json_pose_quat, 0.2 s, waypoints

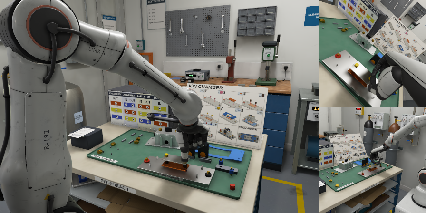R 567 -115 69, 1 0 -100, 99 14 1, 0, tips 24 57 153, 27 72 154, 9 62 100, -14 57 89, -30 56 80. Base. Camera -169 -343 491, 88 40 -27, 40 -91 -3
{"arm": {"position": [0.567, -0.115, 0.069], "rotation": [0.006, 0.656, 0.755, 0.002], "gripper": 0.000, "thumb": [0.024, 0.057, 0.153], "index": [0.027, 0.072, 0.154], "middle": [0.009, 0.062, 0.100], "ring": [-0.014, 0.057, 0.089], "little": [-0.030, 0.056, 0.080]}, "base": [0.000, 0.000, 0.000]}

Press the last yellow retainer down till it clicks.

{"arm": {"position": [0.564, -0.115, 0.051], "rotation": [0.003, 0.658, 0.753, 0.003], "thumb": [0.026, 0.066, 0.150], "index": [0.029, 0.064, 0.151], "middle": [0.009, 0.062, 0.094], "ring": [-0.014, 0.058, 0.082], "little": [-0.030, 0.058, 0.076]}}
